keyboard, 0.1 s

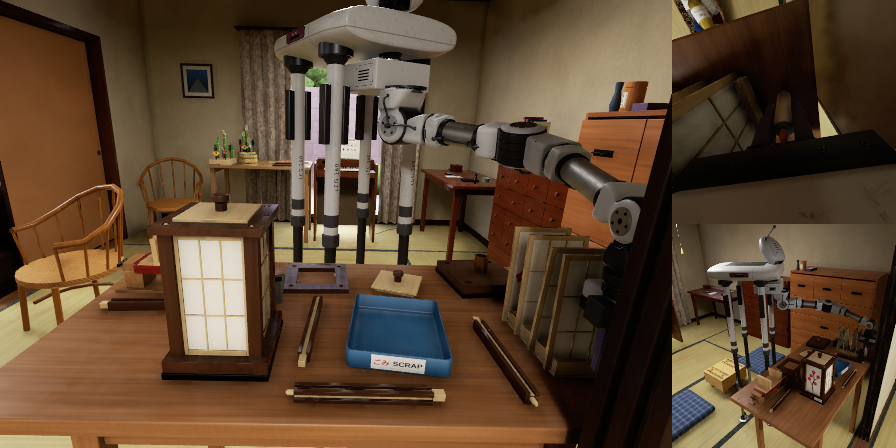R 405 335 440, 0 100 0, 0 0 -100, 21. Base. Camera 386, 1 27 96, 100 -3 0

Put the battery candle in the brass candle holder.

> r6 x21
